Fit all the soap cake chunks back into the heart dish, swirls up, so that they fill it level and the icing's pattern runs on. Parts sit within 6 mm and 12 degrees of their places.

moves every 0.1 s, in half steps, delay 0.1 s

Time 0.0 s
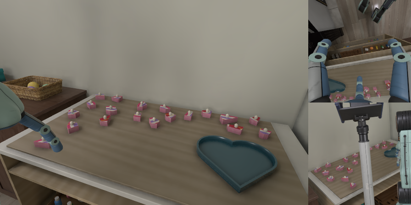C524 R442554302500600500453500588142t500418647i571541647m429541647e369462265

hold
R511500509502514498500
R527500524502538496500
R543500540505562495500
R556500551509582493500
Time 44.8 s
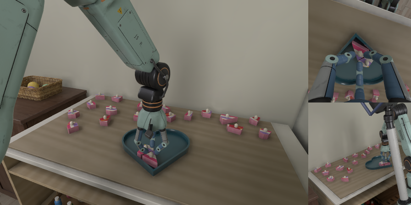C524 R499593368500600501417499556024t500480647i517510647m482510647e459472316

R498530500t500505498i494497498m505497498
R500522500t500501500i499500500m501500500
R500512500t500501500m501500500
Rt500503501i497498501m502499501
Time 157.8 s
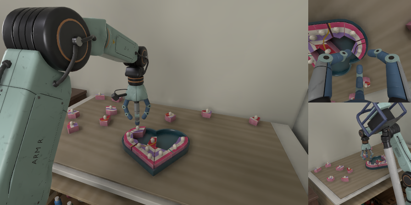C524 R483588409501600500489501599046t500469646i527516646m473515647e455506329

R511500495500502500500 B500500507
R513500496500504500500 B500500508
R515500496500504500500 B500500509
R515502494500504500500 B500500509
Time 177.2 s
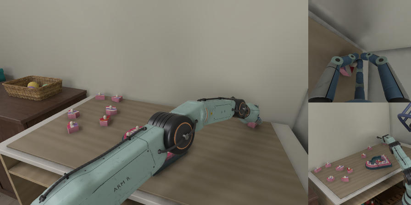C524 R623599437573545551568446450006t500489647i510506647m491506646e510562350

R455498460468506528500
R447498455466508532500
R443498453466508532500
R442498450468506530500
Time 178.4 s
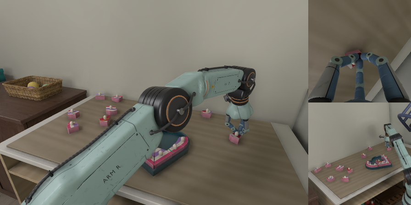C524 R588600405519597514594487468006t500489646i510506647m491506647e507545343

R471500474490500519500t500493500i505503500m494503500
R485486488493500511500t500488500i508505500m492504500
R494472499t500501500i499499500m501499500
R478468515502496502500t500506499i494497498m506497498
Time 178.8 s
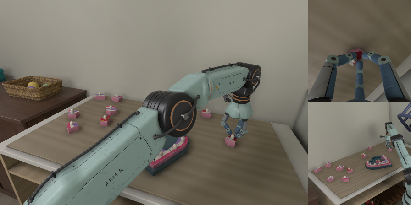C524 R584598402510599509595493469019t500481646i514509646m486508646e509547343

R452468532508490501500t500504500i496498500m504498500
R426478547512486500500
R410488557514486500500t500502499i497498498m503498498
R401496564516484500500t500503500i499499500m501499500
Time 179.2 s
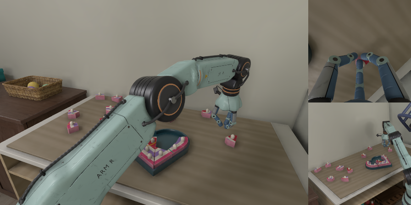C524 R569592412509598518597496477008t500486646i510506646m490506646e497534344

R403500564516482500500t500502499i498498499m502498499
R403500562511484493500t500504498i495497497m505497497
R403498562507486489500t500500501i500500501m500500501
R401498564504486484500t500503500i497498499m503499499
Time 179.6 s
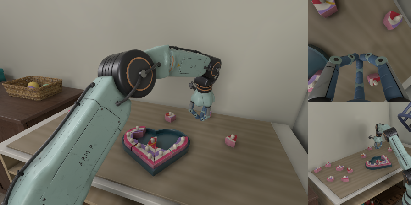C524 R550592424510596527599494487001t500490645i507504644m493504644e485525346

R403500564504486480500t500505498i494497497m506497497
R401500566505486478500t500500501i502501501m498501501
R401500564503486478500i503502502m497502502
R401502564505486478500
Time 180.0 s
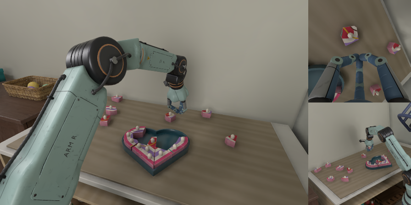C524 R529592438520593531598479497002t500490646i508504645m493504645e468520348

R399500566507486477500t500499500
R399500566509488477500
R403502562510486481500
R403500562516484488500
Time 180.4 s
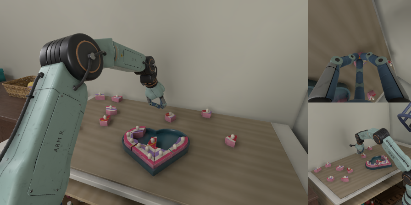C524 R504592454533585540592461506005t500489646i509505647m491505647e451519350

R403500564521482495500
R403502564523480497500
R405502563520480499500
R405502563520480501500
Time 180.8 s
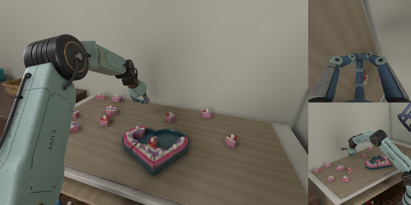C524 R485592467530578555590457512006t500489646i509505647m491505647e445519351

R403502564522480501500
R405502565522480501500
R412502559520480501500
R445500535512488500500
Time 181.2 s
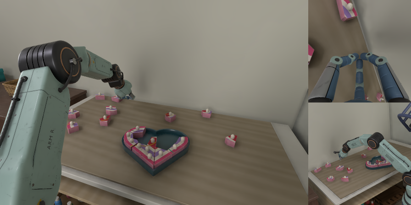C524 R461592483519567572587455519006t500489646i509505647m491505647e438524355

R482500512
hold
hold
R460500527508492501500
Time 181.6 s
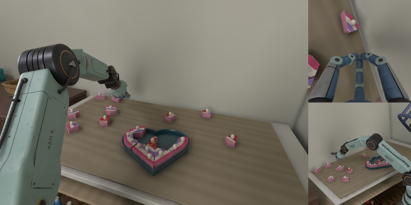C524 R459592484518566573587454520006t500489646i509505647m491505647e437524356

R419500554516484500500
R405504565518482500500
R405502565520482501500
R405502565520482501500
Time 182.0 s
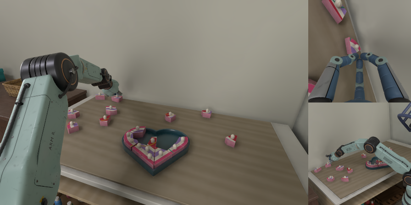C524 R442592495510558581585452524006t500489646i509505647m491505647e434530360

R403502564518482500500
R405502565518482502500
R412502559518482502500
R430504548514486500500
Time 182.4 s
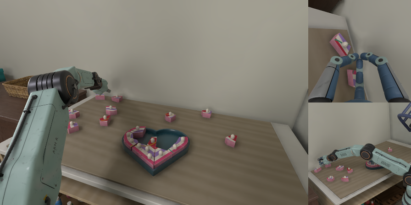C524 R419592511497545589581449529006t500489646i509505647m491505647e429547369

R447506534510490499500
R471504521508494501500
R487502510
hold
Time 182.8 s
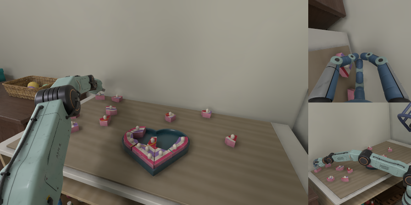C524 R411592515493541591580448530006t500489646i509505647m491505647e427556373

R498500500
hold
hold
hold
R506504503502502498500
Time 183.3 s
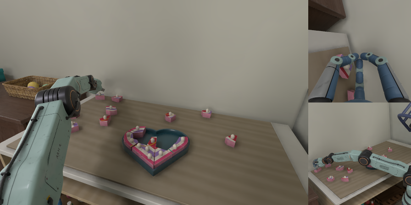C524 R410592516492540591580448530006t500489646i509505647m491505647e427556373

R507508505504502497500
R505518507
R501526506502500500500
R500526504
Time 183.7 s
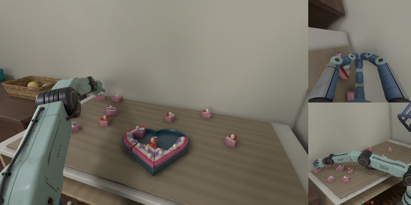C524 R412595517494539592579446528006t500489646i509505647m491505647e427559374

R500520498498500500500
R504508484488500497500
R506500468476502495500
R506498450465506492500
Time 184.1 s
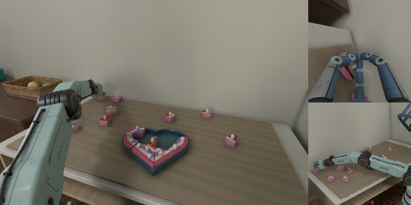C524 R412599516494542591579446530006t500489646i509505647m491505647e427559373

R508500436457506491500
R509498427455506490500
R512496421453506490500
R512496421455506490500
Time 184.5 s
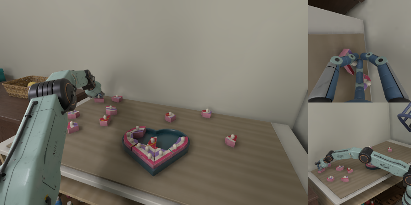C524 R414599502501566575577451541006t500489646i510505647m491506647e426549369

R512498423457504493500
R514498421458502501500
R516500421457500509500
R516500421456500513500
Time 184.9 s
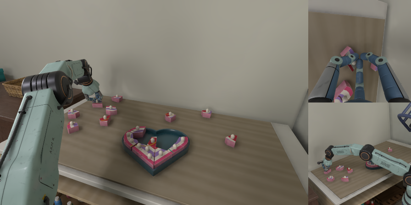C524 R417599485506586551576463553006t500489646i510505647m491506647e426543366

R516500421456498513500
R514500423461500507500
R511500427466500502500
R509502441472500498500
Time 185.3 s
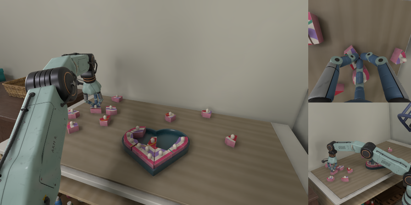C524 R420599467499597524578486562006t500489646i510505647m491506647e430540366

R507500461480500498500t500494500i505503500m495503500
R504486482488502499500t500491500i508505500m492505500
R500470496t500492500
R500458500498500500500
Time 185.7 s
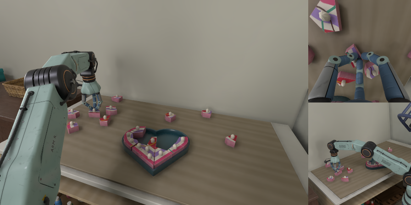C524 R422598458501600509578494563014t500484646i513507647m487508647e430539365

R500452500
R500468500
Rm499500500
hold
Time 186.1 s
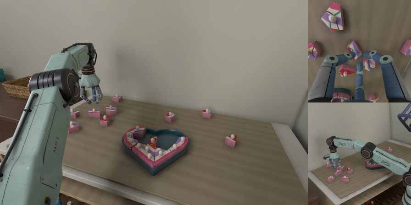C524 R422589458501600509578494563024t500480646i517510647m483510647e431542367

hold
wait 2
R500502502e500494500
Re500484498
R500502500e500476496
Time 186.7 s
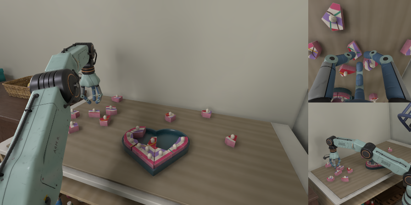C524 R422590458501600508578494563025t500480646i517510647m482510647e431542367

Re500474496
Re500470496
Re502464496
Re502462498
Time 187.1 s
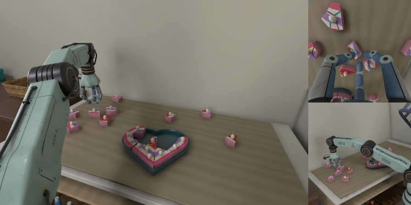C524 R422590458501600508578494563025t500480646i517510647m482510647e432534366

Re502462498
Re502464498
Re502466500
R500500500e502466500
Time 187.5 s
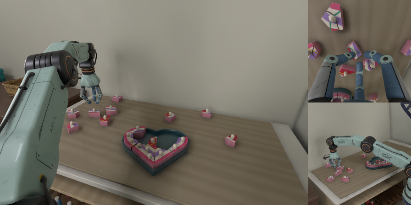C524 R422590458501600508578494563025t500480646i517510647m482510647e432527366

Re502466500
Re502468500
Re500470502
R500498500e500476502
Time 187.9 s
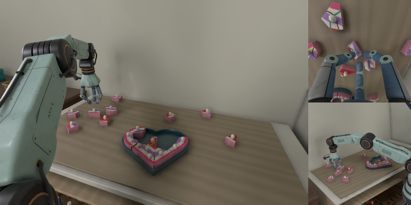C524 R422590458501600508578494563025t500480646i517510647m482510647e432521366

Re500482500
hold
Re500492500
hold
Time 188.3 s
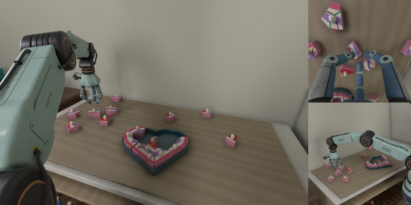C524 R422590458501600508578494563025t500480646i517510647m482510647e432517367

hold
hold
hold
R500498498498486498500
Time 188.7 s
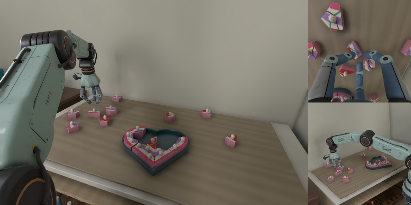C524 R422590458501600508578494563025t500480646i517510647m482510647e432517367

R501498494496470498500
R501500492496454498500
R501500490494444497500
R501502488495440495500
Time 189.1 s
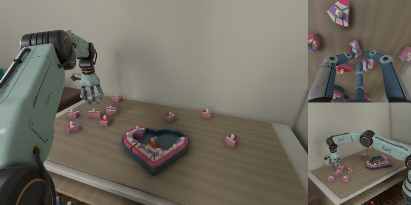C524 R422590457501600507563494578025t500480646i517510647m482510647e432517367

R501508490494444497500
R501516492494456497500
R500522496496470498500
R500516498498484500500
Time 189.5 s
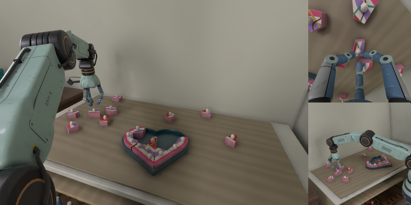C524 R422592454502600503527497596025t500480646i517510647m482510647e432517367

R500508498
hold
R500500500500500500500
hold
hold
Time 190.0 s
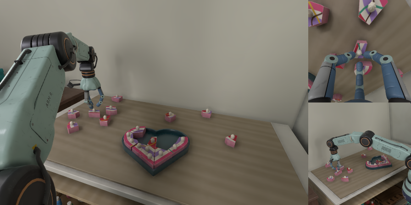C524 R422594454502600502519498598025t500480646i517510647m482510647e432518367

R500518500500498502500
R498536500498498504500i499499499m501499499
R498536500t500504498i494496497m506497497
R500526500t500500501i499500500m501500500
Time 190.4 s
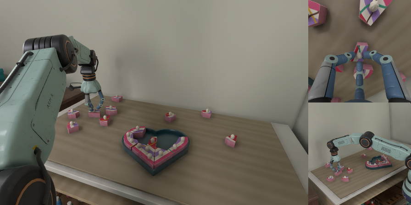C524 R422599454500600501519499598023t500480646i517510646m483510646e432520368

Rt500505498i494496497m506496497
Rt500510496i488493494m512493494
R500504500t500513493i484491491m516491491
Rt500513494i485491491m516491491
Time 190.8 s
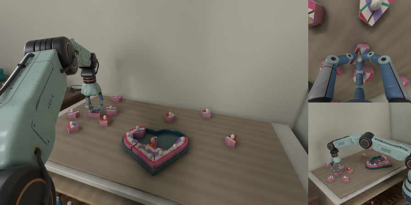C524 R422601454500600501519499598012t500484645i511506644m488507644e432521369

Rt500520489i479488485m522487485
Rm522488485
R500502500
Ri480489486
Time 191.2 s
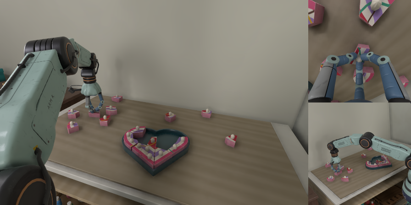C524 R422601454500600501519499598010t500484645i510505643m489506643e432521369

hold
Rt500520488
R500498500
R500476500
R504452497500502500500
R527438479500518500500t500517490
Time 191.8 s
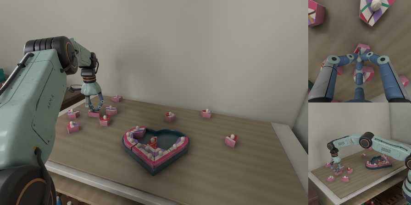C524 R422598454500600501519499598008t500487644i510505643m489505643e433518368

R554442458500540500500
R578460439500556502500
R590486429500564502500
R594498425498570500500
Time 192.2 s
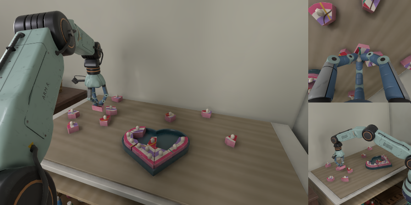C524 R433588446499600501544499590008t500487644i510505643m489505643e437504360

R596500423498570500500
R594504425498568500500
R596506425498570500500
R594494425498568500500
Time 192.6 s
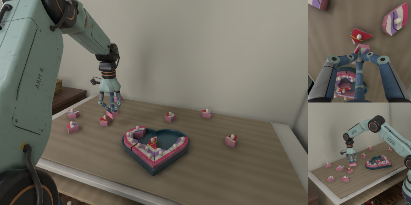C524 R454588429499600501583500555008t500487644i510505643m489505643e444490350

R594480425498568500500
R594482425498570500500
R594492427498568498500
R596498425498570498500
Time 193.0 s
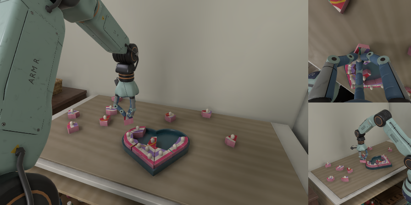C524 R478586411499600501600501499008t500487644i510505643m489505643e452480339

R596500423498570500500
R594500425498568500500
R596502425498570500500
R589504433498566500500
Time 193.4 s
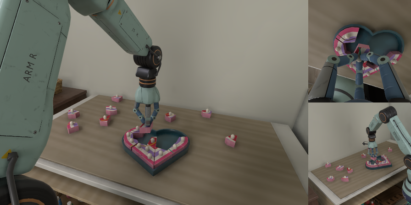C524 R497586397499600501589501454008t500487644i510505643m489505643e458477334

R576510441498556498500
R549522462498534498500
R522530483498516498500
R506524497
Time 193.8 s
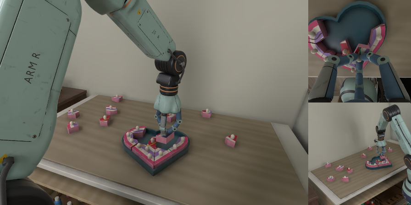C524 R513589384499600501563501422008t500487644i510505643m489505643e465477332

R500510500
R500502500i479489485m522490485
hold
R500500502
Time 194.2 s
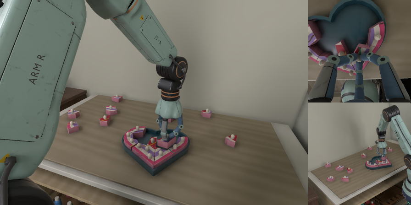C524 R514592384500600500562500421008t500487644i510505643m489505643e466477333

hold
hold
hold
R498502502501496504500
R496504501503494508500
